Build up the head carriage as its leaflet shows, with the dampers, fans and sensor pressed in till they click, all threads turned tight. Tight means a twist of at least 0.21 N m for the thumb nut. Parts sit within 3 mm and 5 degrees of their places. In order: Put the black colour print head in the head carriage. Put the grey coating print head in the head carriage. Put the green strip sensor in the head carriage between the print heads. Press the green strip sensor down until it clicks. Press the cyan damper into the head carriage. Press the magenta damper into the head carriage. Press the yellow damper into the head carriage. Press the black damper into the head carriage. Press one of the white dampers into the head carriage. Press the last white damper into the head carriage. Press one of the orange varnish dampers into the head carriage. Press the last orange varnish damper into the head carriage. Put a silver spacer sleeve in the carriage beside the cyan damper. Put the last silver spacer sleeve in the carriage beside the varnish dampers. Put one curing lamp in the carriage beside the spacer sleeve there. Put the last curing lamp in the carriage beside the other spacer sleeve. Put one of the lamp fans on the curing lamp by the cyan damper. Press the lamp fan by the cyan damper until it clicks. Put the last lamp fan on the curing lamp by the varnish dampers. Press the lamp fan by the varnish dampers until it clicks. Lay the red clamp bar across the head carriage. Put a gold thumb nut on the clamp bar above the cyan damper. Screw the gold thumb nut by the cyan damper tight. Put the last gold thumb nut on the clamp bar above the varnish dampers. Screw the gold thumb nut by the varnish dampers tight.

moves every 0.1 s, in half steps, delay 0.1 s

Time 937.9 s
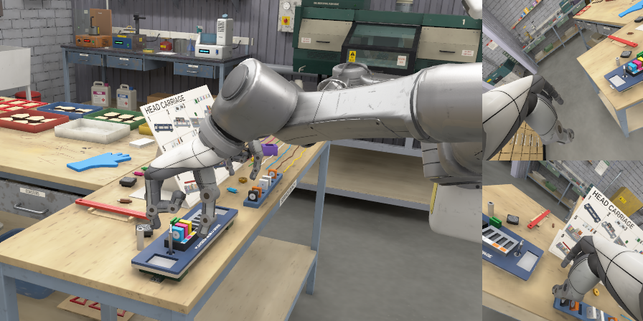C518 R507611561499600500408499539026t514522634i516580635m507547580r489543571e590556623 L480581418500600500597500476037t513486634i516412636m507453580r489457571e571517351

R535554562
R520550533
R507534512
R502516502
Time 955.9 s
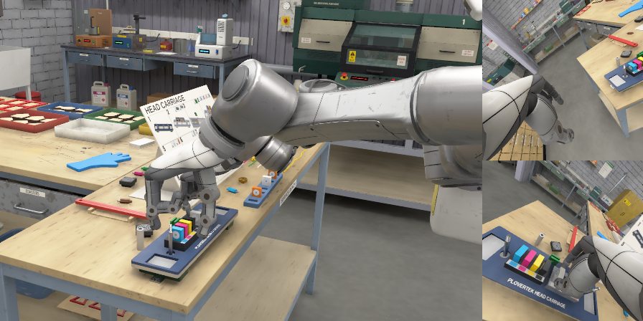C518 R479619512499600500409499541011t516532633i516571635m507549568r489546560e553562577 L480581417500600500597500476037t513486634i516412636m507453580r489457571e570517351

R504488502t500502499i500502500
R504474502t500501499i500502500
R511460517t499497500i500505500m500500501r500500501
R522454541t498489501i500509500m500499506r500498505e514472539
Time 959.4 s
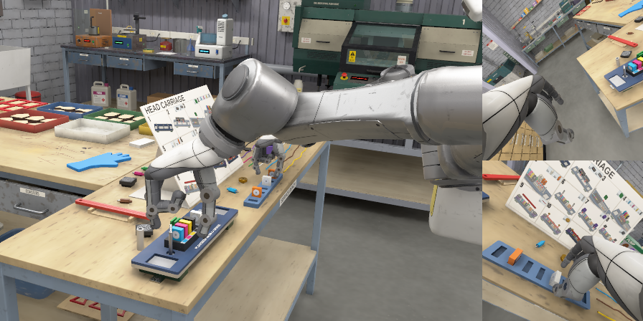C518 R524626604501600500408501539020t514526634i516578636m507547580r489543571e625558637 L480581418500600500597500476037t513486634i516412636m507453580r489457571e571517351

R502510500t501505500i500493500
Rt501505500
Rt501504500i500494500
Rt501504500i501493500
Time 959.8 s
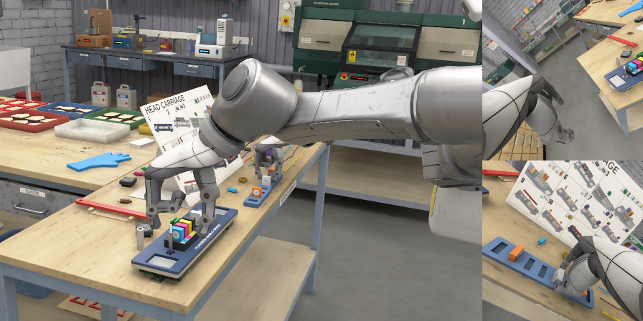C518 R524628604501600500408500539012t515531635i516572636m507547580r489543571e625559637 L480581418500600500597500476037t513486634i516412636m507453580r489457571e571517351

Rt501504498i501493498
Rt501513496i502486496m500500497r500501497
Rt502522492i503479492r500500497
Rt502524492i503479492m500500496r500500497
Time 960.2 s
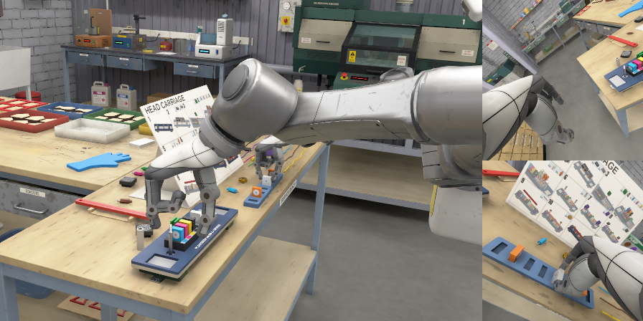C518 R524628604500600500408500539010t515532634i517569636m507547579r489544570e625559637 L480581418500600500597500476037t513486634i516412636m507453580r489457571e571517351

Rt502524492i503478492m500500497r500500497
Rt502523492i504478492m500500497r500500497
R502496500t502523492m500500497r500500497
R502486500t502523492m500500497r500501497
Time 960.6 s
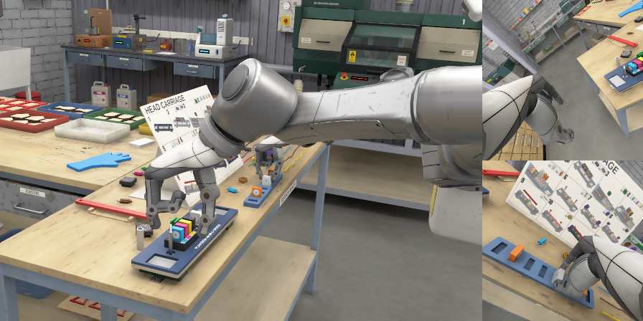C518 R524628604501600500408500539009t516532634i516568635m507547575r489544566e625559637 L480581418500600500597500476037t513486634i516412636m507453580r489457571e571517351

R500472498t502523493m500500497r500501497
R495458486t502523493m500500497r500501497
R488448467t502523493m500500497r500501497
R471444436500502500500t502523492m500500497e441478487
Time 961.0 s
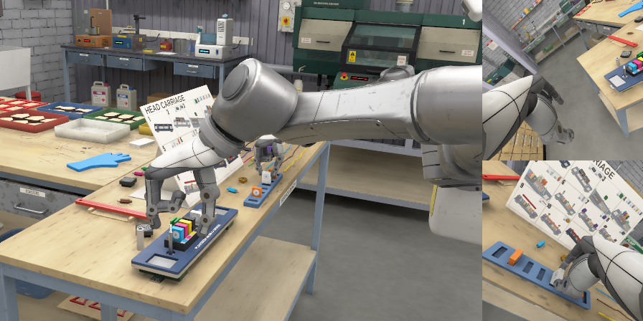C518 R523621602500600500408500539009t516532634i517569635m507547571r489545562e623556636 L480581418500600500597500476037t513486634i516412636m507453580r489457571e571517351

R457448412500502500500t502523492m500501497r500501499e415484475
R449452395t502523492r500501499e400490467
R448454391t502523492e394494458
R450462389t502523492e392492450
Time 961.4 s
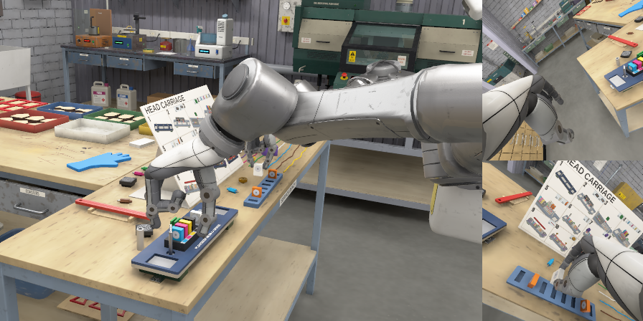C518 R514611584500600500408500540010t516533634i517569635m507548568r489546560e604553630 L480581418500600500597500476037t513486634i516412636m507453580r489457571e570517351

R448464389500502500500t502523492e391490440
R448466387t502523492e391492434
R446470387t502523492e398492426
R446476387500500502500t503523492e404494419
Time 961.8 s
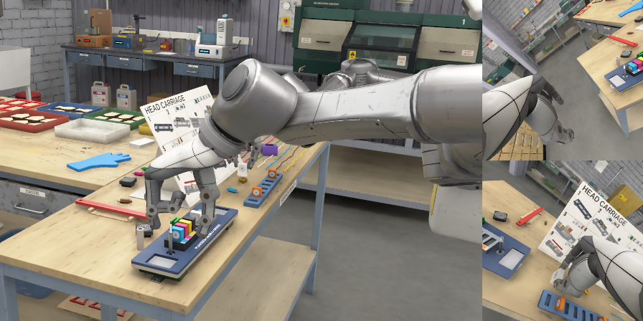C518 R502604560501600500409501541010t516533634i517569635m507548568r489546560e581551616 L480581417500600500597500476037t513486634i516412636m507453580r489457571e570516351

R446480387t503523492e410494413
R448488385500502502500t503523492e415496405
R448498387t503523492e421504400
R450514389t503523492e429512398
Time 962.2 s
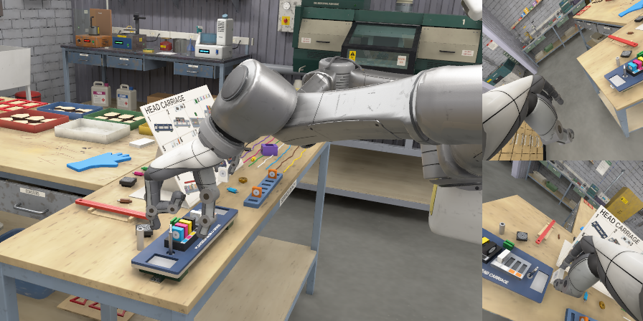C518 R490601536500600500409500541009t516533634i517569635m507548568r489546560e563550597 L480581417500600500597500476037t513486634i516412636m507453580r489457571e571516351

R453532401t503523492e443520403
R468548428t503523492
R482552459t503523492
R495544486t503523492
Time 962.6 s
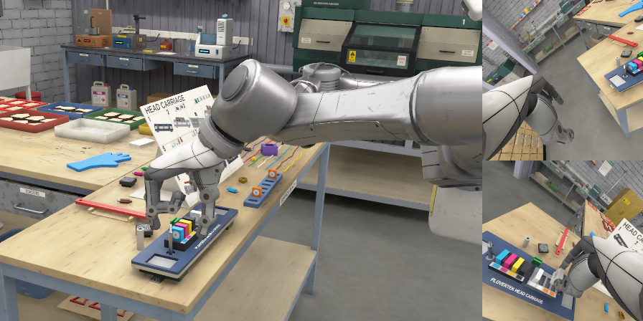C518 R481609517501600501409501542009t516533634i517569635m507548568r489546560e555555581 L480581417500600500597500476037t513486634i516412636m507453580r489457571e571517351

R500532498t503523492
R502514502t503523492
Rt503523492
Rt503523492
